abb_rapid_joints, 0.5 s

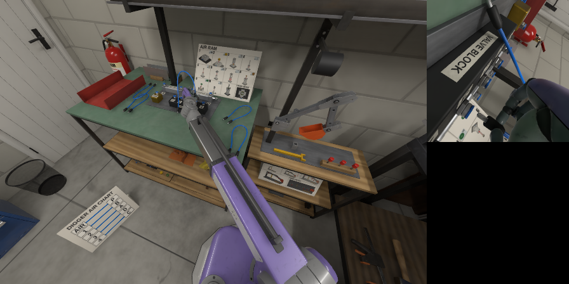R joints -47 95 192 -62 -25 -22, 718 562 923, 96 -21 -16, 21 98 0, 0, tips 18 37 104, 19 59 105, 7 32 69, -8 29 63, -17 31 56. Torso joints 418. Base. Head 20 50. Camera 28 199 1394, 60 22 -77, 34 -94 0
MoveAbsJ [-47.4,94.5,191.7,-62.3,-25.2,-21.6], vmax, fine, tool0;
g_MoveTo 0.0;
Set_thumb [18.0,37.3,104.3];
Set_index [19.1,59.1,105.1];
Set_middle [6.8,32.3,69.3];
Set_ring [-7.6,28.8,63.2];
Set_little [-16.9,30.9,55.7];
Set_torso [418.5];
Set_base [0.0,0.0,0.0];
Set_head [20.1,50.0];

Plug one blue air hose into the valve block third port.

MoveAbsJ [-47.3,94.0,189.5,-66.4,-24.2,-17.3], vmax, fine, tool0;
Set_thumb [18.4,46.1,95.8];
Set_index [20.2,50.8,101.4];
Set_middle [6.8,32.3,69.1];
Set_ring [-7.8,28.9,62.5];
Set_little [-16.2,30.9,56.6];
Set_base [0.2,-0.2,0.0];
